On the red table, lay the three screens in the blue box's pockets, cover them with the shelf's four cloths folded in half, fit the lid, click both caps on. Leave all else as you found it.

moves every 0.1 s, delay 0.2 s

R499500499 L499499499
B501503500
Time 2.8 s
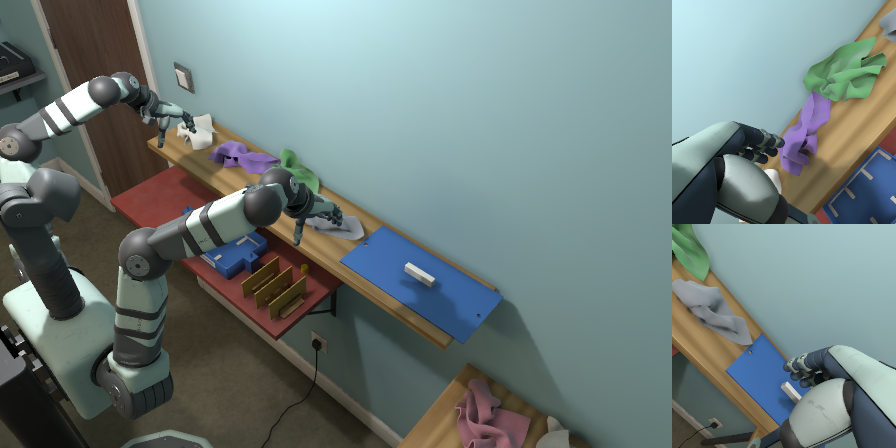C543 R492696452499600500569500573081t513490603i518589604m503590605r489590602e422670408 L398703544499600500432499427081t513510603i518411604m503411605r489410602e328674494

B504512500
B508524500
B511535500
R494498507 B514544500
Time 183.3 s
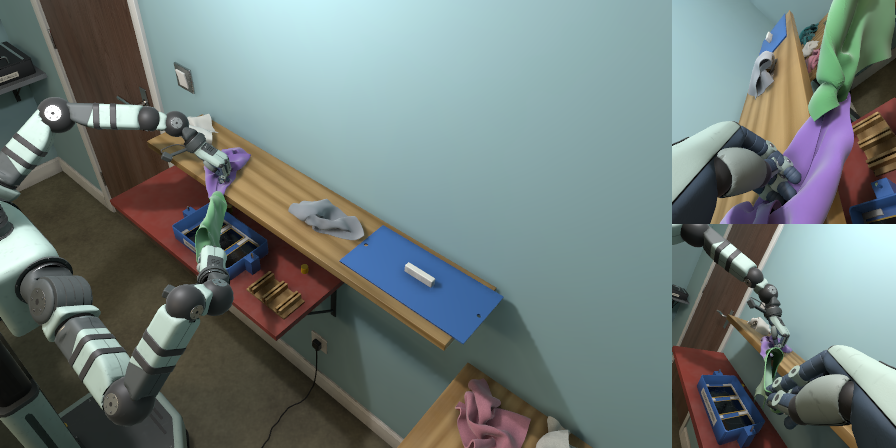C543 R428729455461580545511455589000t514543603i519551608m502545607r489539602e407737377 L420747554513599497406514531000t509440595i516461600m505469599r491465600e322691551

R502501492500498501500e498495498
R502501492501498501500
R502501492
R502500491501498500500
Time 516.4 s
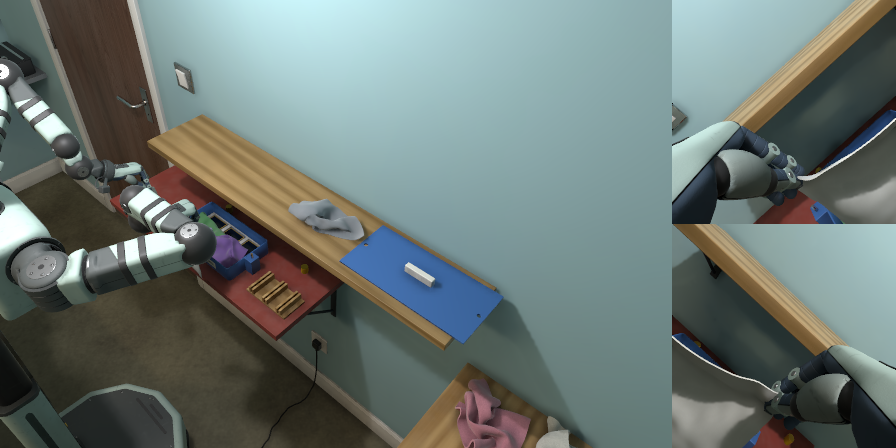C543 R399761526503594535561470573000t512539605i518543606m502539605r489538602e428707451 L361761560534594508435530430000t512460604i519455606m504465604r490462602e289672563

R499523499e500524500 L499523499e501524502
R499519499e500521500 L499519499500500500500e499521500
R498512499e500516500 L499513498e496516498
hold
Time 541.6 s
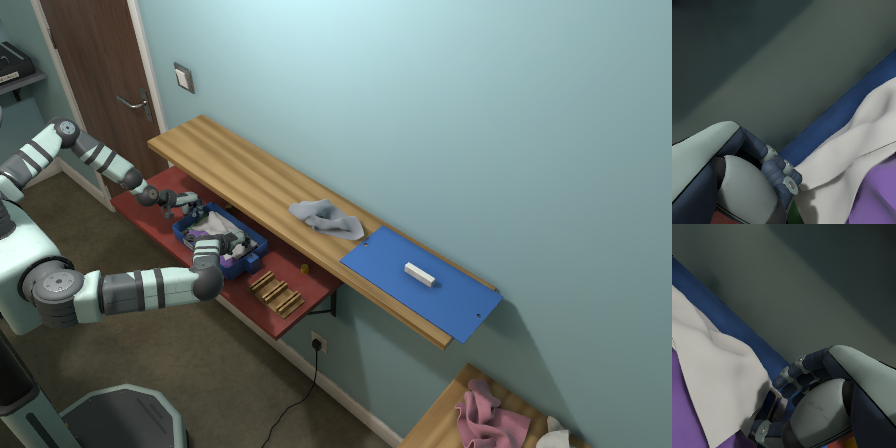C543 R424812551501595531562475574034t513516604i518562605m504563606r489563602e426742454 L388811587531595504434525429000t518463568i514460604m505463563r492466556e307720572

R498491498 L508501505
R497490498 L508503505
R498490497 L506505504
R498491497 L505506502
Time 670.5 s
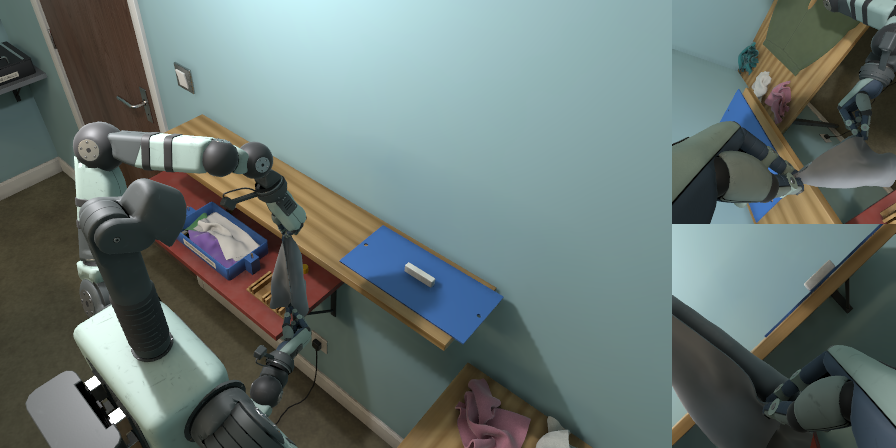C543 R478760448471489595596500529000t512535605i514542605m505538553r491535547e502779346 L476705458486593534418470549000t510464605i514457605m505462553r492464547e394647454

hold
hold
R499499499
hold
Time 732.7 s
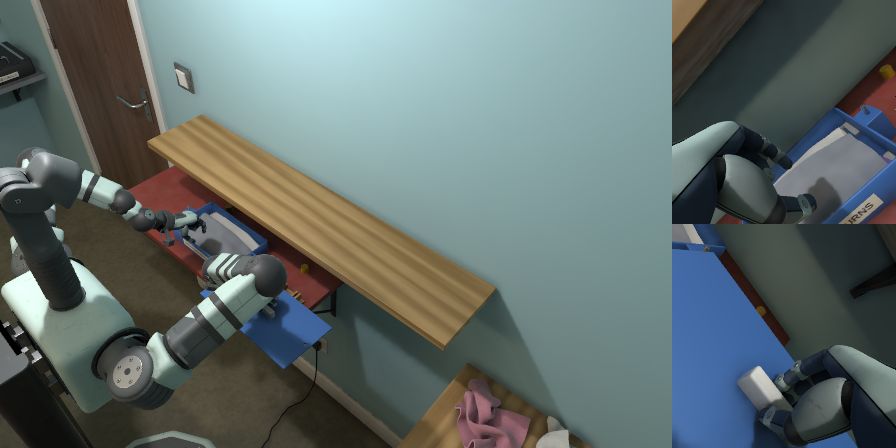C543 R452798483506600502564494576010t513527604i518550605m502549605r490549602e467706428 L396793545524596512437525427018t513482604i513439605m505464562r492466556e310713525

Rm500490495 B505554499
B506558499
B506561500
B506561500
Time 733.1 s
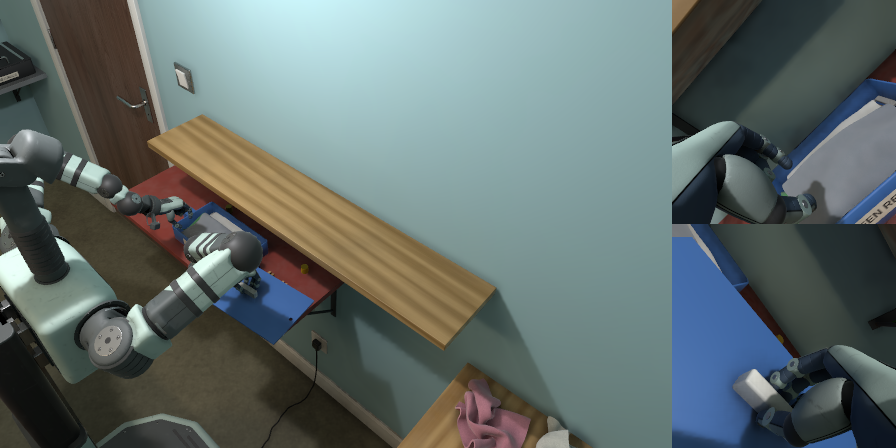C543 R438798500506600502564494576010t513526605i523547605m505549605r490550602e453706444 L382793562524596512437525427018t513482604i513439605m505464562r492466556e296713542

B506561500
Ri493483491m499491495 B506560500
B506558500
B506556499
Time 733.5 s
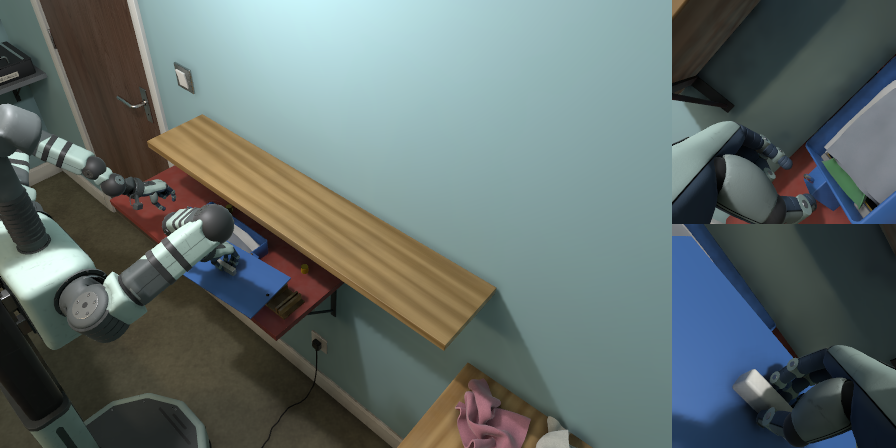C543 R420797521507600502564494576010t513526605i523547605m505549605r490550602e436706464 L364793583524596512437525427018t513482604i513439605m505464562r492466556e279713562

Rt505534483i497483492m500491496r501495498 B505550499
B505545500
B504539500
Ri503484493r500499500 B503533500
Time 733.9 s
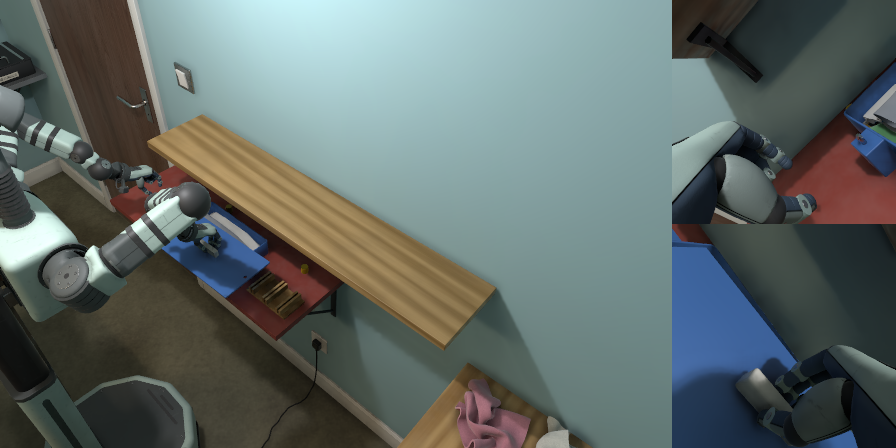C543 R404798539507600502564494576010t513526604i515549605m504549605r490549602e420706482 L348793601524596512437525427018t513482604i513439605m505464562r492466556e263713581

Rt502532484i503482493r500499500 B502525500
B502517500
Rt500530484i502480491r500498499 B501509500
hold
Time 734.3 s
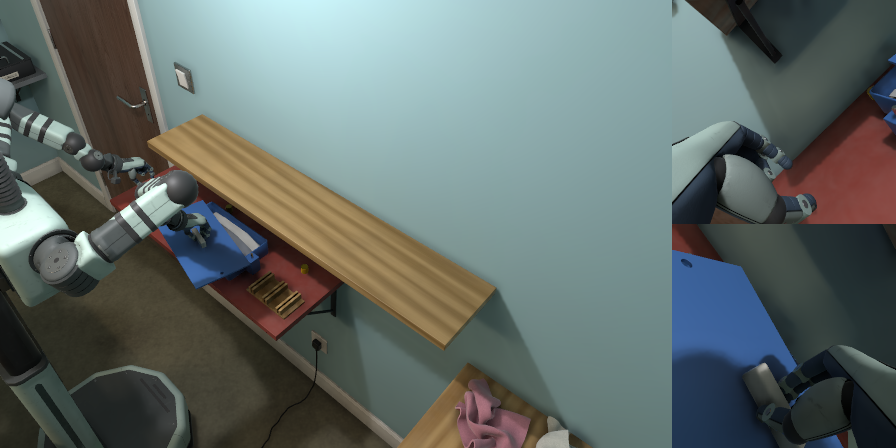C543 R395797549507600502564494576009t516528604i513551606m504549605r490546601e410706493 L340793611524596512437525427018t513482604i513439605m505464562r492466556e254713592

hold
Rt498529484i502478490
hold
hold
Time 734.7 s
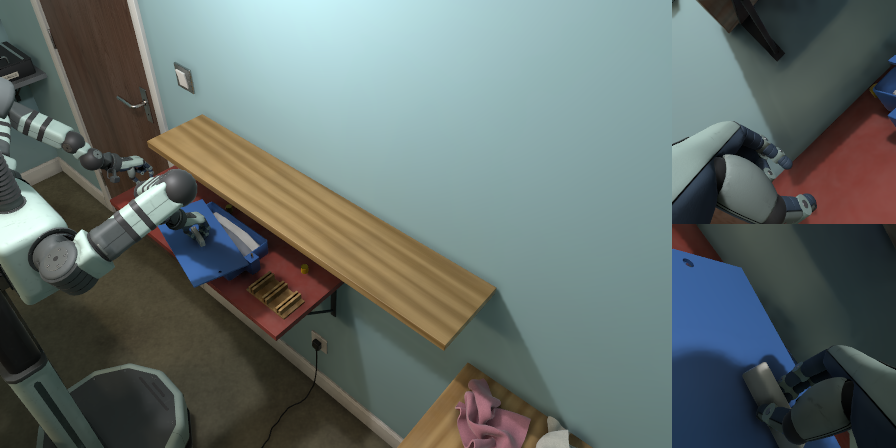C543 R395798549507600502564494576009t516529604i516552606m505549605r490546601e409706495 L339793611524596512436525427018t513482604i513439605m505464562r492466556e252713594

hold
hold
Rt498529485i503479491
hold
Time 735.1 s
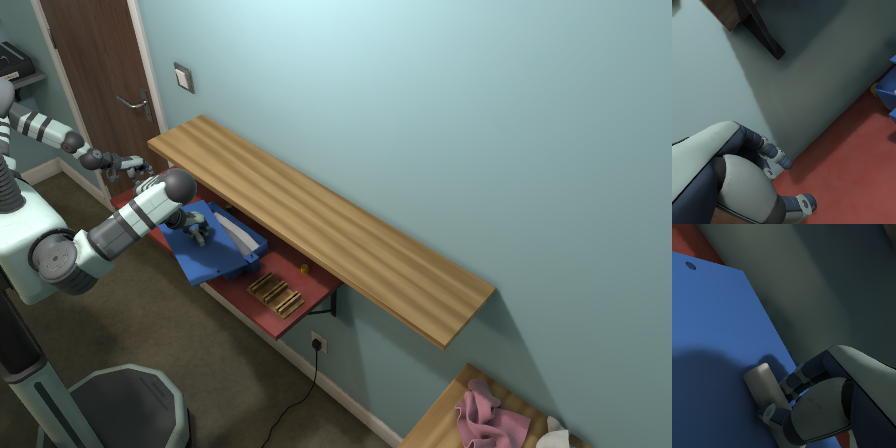C543 R395797550507600502564494576009t515528604i514551605m504549605r490546601e409706495 L339793612524596512437525427018t513482604i513439605m505464562r492466556e252713594

hold
hold
R500499500
R501499501500499500500
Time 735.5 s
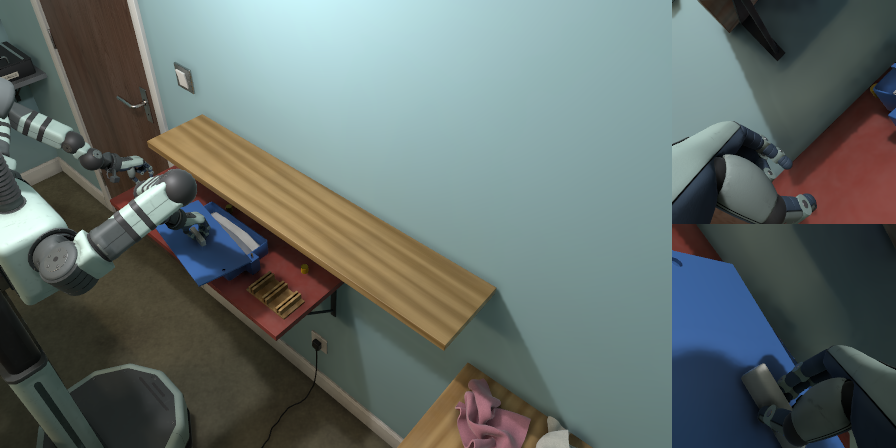C543 R395798550507600502564494576010t514528604i516551606m505550605r490547601e409706495 L339793611524596512437525427018t513482604i513439605m505464562r492466556e252713594

R502499502501498500500
R503500505501497500500
R504500507501496500500t498529485m499490495r500496499
R504500509501496500500
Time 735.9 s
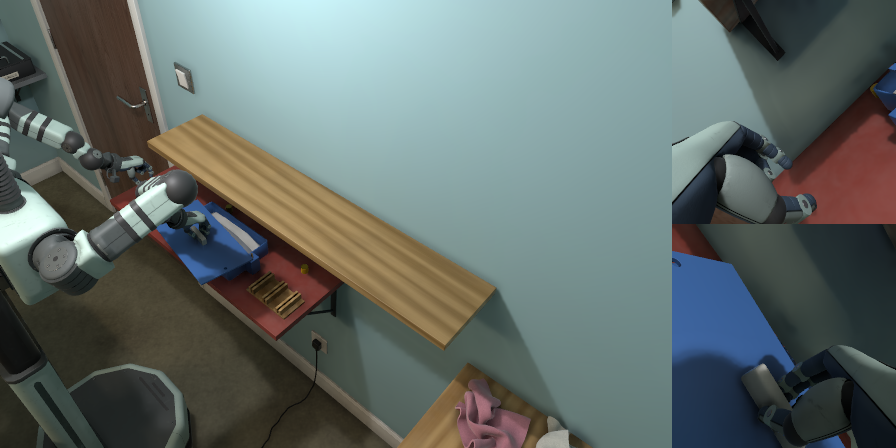C543 R395798551507600503563494578010t514528604i516551606m505550605r490547601e409706495 L339793611524596512437525427018t513482604i513439605m505464562r492466556e252713594

R504500509501496500500
R504501509501495500500r501495498
R505501510502495500500
R505500510502495501500
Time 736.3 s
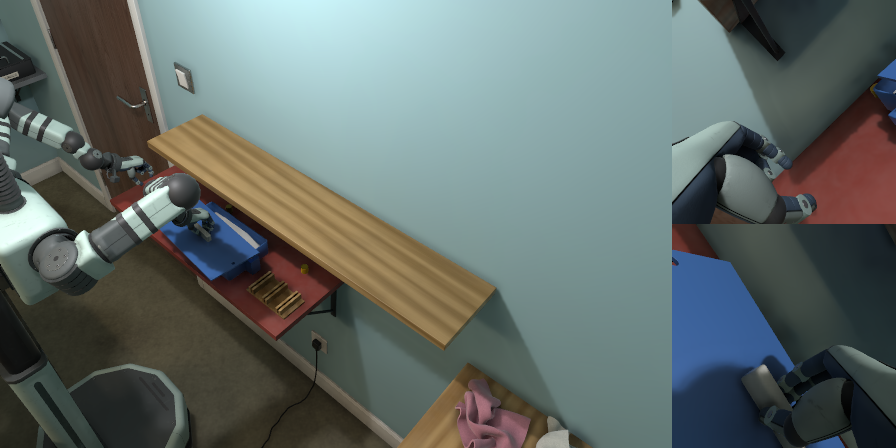C543 R397798556507600504558493581010t513528604i516551606m503549605r489548602e411707493 L339793611524596512437525427018t513482604i513439605m505464562r492466556e252713594

R505500509501495501500
R505500509501496500500
R505500509501496500500
R504501508501496500500
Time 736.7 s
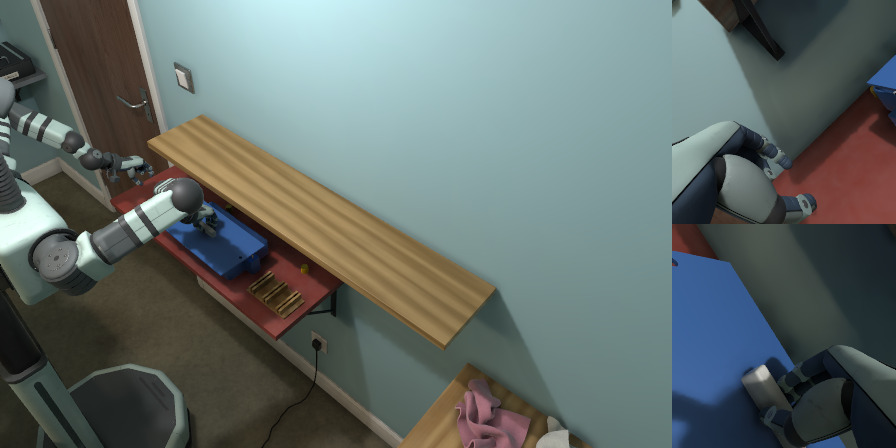C543 R400799561506600506552492585010t513528604i516551606m503549605r490548602e413709491 L339793611524596512437525427018t513482604i513439605m505464562r492466556e252713594

R504502508501497500500
R505502508501497500500t498529486
R504501507500497500500
R505501507500497500500
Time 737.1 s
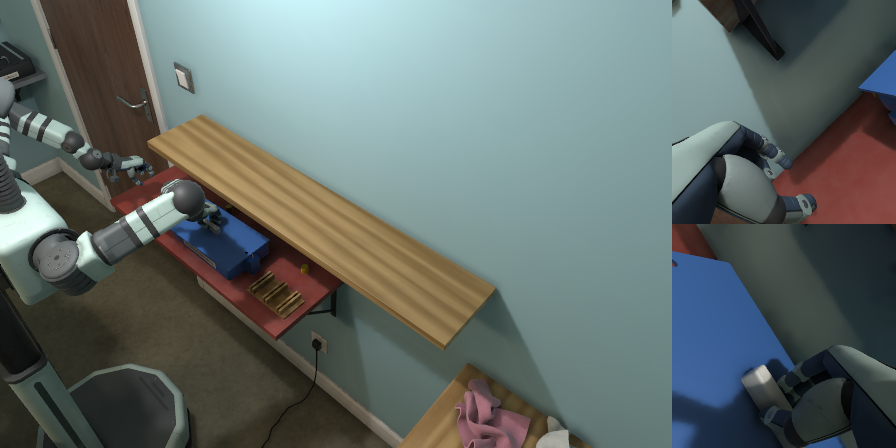C543 R402800565505600508547491588010t513528604i516551606m503549605r490548602e414711491 L339793611524596512437525427018t513482604i513439605m505464562r492466556e252713594

R504502508
R504502507500498500500
R504501506500497500500t500531485m501492496r500494497e502507500
R503500504
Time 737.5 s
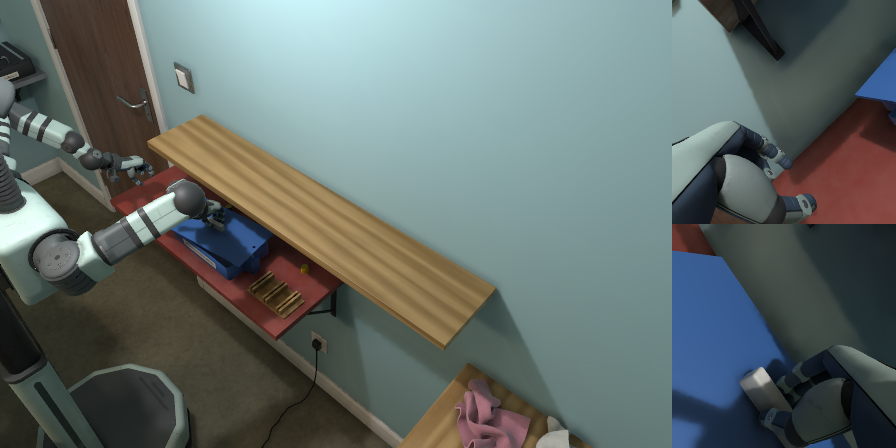C543 R404802569505600508544491589010t511527604i516550605m503549605r490548602e413712492 L339793611524596512437525427018t513482604i513439605m505464562r492466556e252713594

R502500502501499500500
hold
R500499500
R500499499500500500500
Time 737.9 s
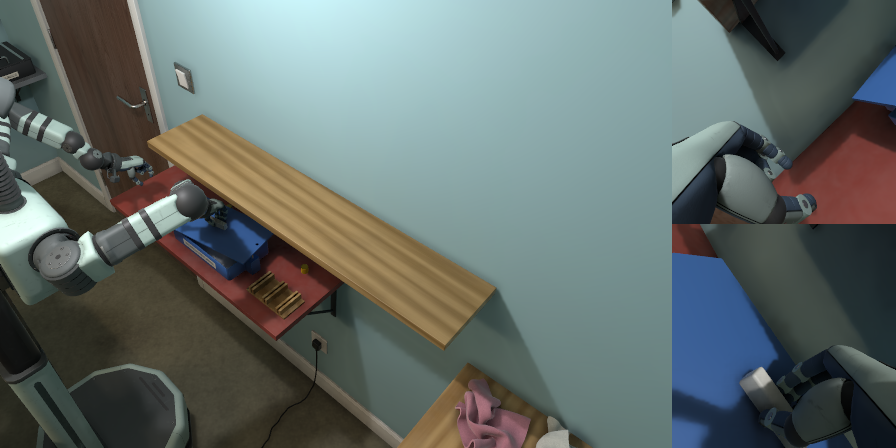C543 R405802571505600508541491591010t511527604i516550605m503549605r489548601e414714492 L339793611524596512437525427018t513482604i513439605m505464562r492466556e252713594

hold
hold
hold
hold
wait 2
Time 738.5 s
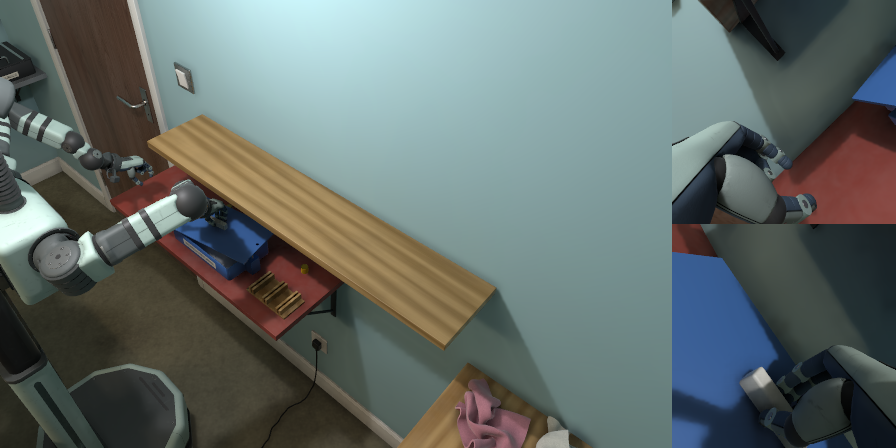C543 R405802571505600508541491591010t512527604i516550605m503549605r489547601e414715492 L339793611524596512437525427018t513482604i513439605m505464562r492466556e252713594

hold
hold
hold
hold
hold
hold
hold
hold
hold
hold
hold
hold
hold
hold
hold
Rt501531485m501493497r501494497
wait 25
R500499499500501500500
R500499499500502500500t502530485m500493497r501493496
R500499499500502500500
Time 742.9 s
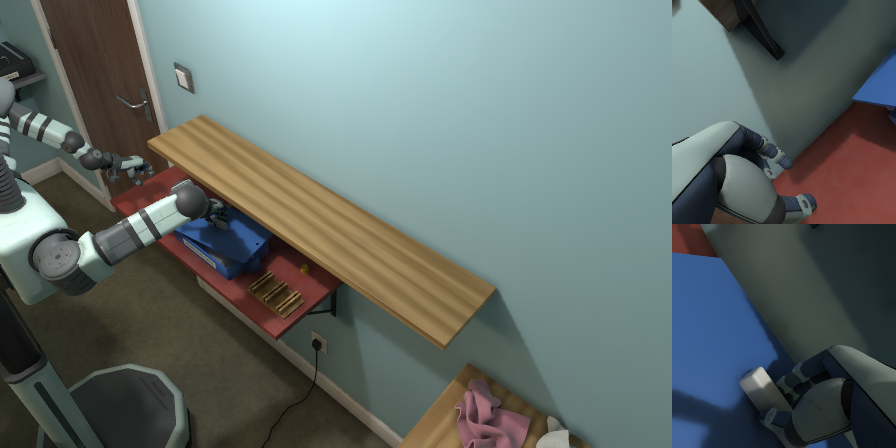C543 R405802571505600508541491591010t512527604i516550605m504549605r489548601e414715492 L339793611524596512437525427018t513482604i513439605m505464562r492466556e252713594

R500500498500502500500
R500500498499503500500
R500500499499503500500
R500499499500503500500
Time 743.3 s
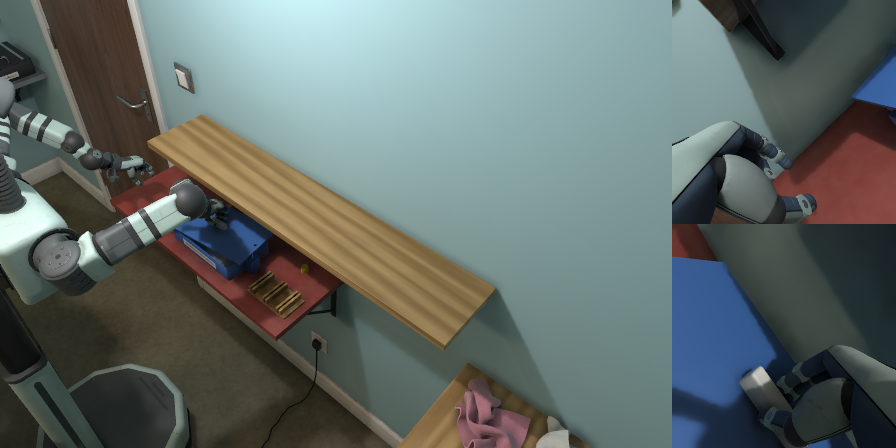C543 R405803571505600507544491589010t512527604i516550605m504549605r490547600e413715493 L339793611524596512437525427018t513482604i513439605m505464562r492466556e252713594

R500499499500503500500r501495497
R500500499500503501500
R500500499500503501500
R500500498500503500500
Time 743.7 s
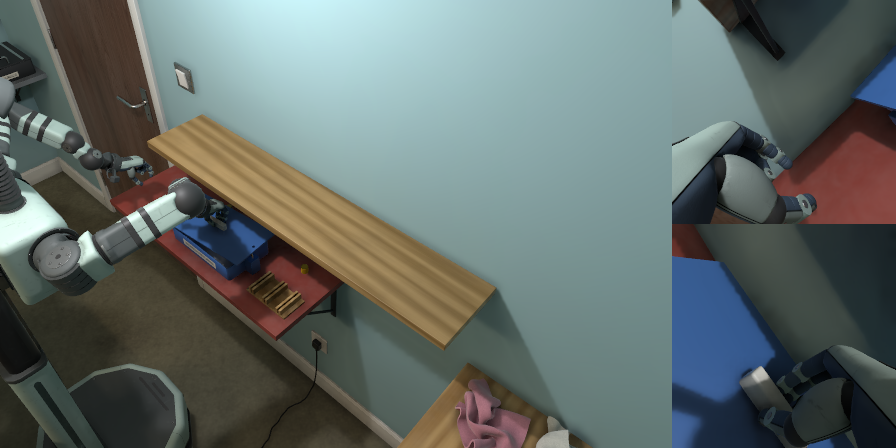C543 R405803572505600506548492587010t512527604i516550605m504549605r490547600e412715495 L339793611524596512437525427018t513482604i513439605m505464562r492466556e252713594

R500499499499503500500t501530486r500496498
R500499499499503500500
R500500499500503500500
R500500499500503500500
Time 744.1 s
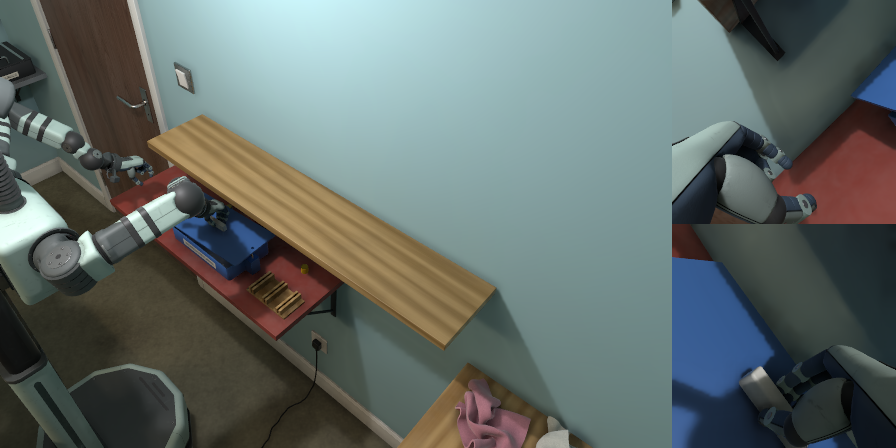C543 R405804572504600505553493585010t512527604i516550605m504549605r490548600e412715496 L339793611524596512437525427018t513482604i513439605m505464562r492466556e252713594

R500499498500503500500
R500499498500502500500
R500500499500501500500
R500499499500501500500
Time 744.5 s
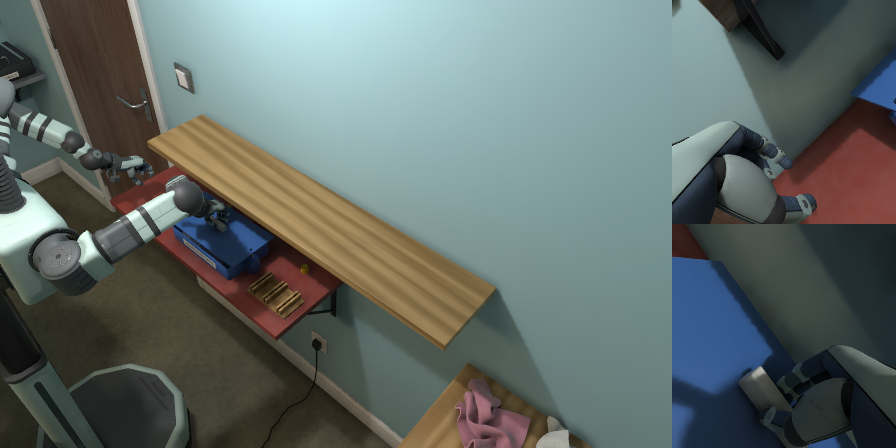C543 R405804572505600505556493582010t512527604i516550605m504549605r490548600e411716497 L339793611524596512437525427018t513482604i513439605m505464562r492466556e252713594

hold
hold
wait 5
R500500498500500501500
hold
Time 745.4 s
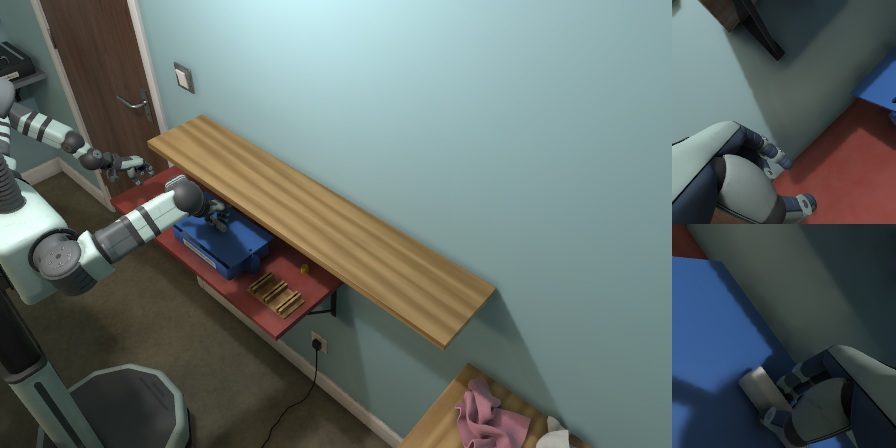C543 R405804572505600505557494582010t512527604i516550605m504549605r490548600e410716498 L339793611524596512437525427018t513482604i513439605m505464562r492466556e252713594

R500500498501500501500
hold
R500500499501500501500
R500500499
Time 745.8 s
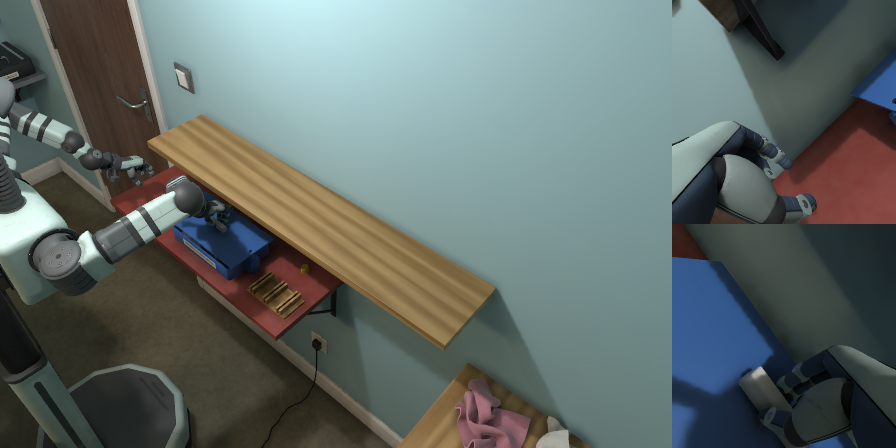C543 R405805572503600505557494582010t512527604i516550605m504549605r490548600e411716497 L339793611524596512437525427018t513482604i513439605m505464562r492466556e252713594

R500501498501500501500
R500501498
R500502498
R500502499
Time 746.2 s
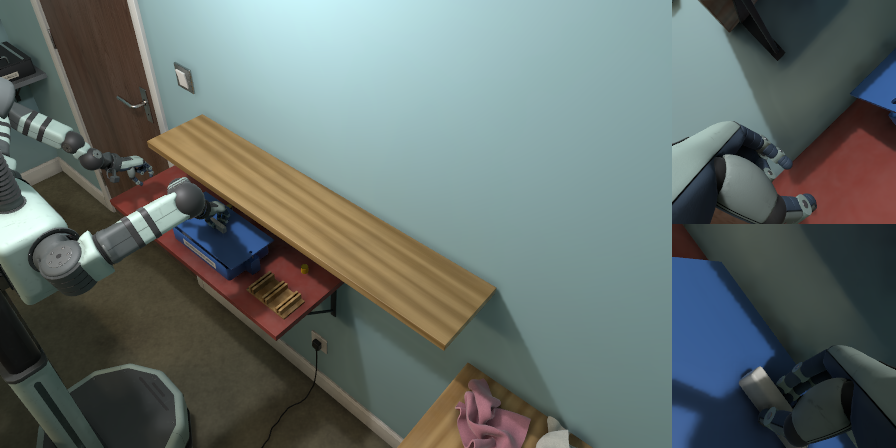C543 R405806572502600506557494582010t512527604i516550605m504549605r490548600e411717497 L339793611524596512437525427018t513482604i513439605m505464562r492466556e252713594

R500502499
R500501499
R500501499
R500501498
